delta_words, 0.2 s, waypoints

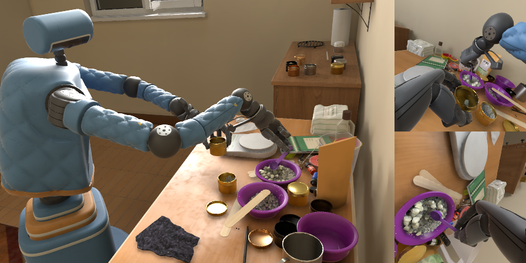R 245 552 970, 56 54 -63, 39 49 78, 0, tips 17 40 123, 24 53 124, 6 53 124, -14 42 56. L 25 562 1059, 16 55 -82, -98 0 -20, 52, tips 17 -10 124, 27 -80 124, 6 -78 124, -14 -43 57. Camera 667, -4 43 90, 100 9 0

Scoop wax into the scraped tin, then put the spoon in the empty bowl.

R left 2 down 13 near 4 tipaway 0t503517493i499489496m500494497r500500500 L right 0 close 15t501486499i500508500m499505499r500500500
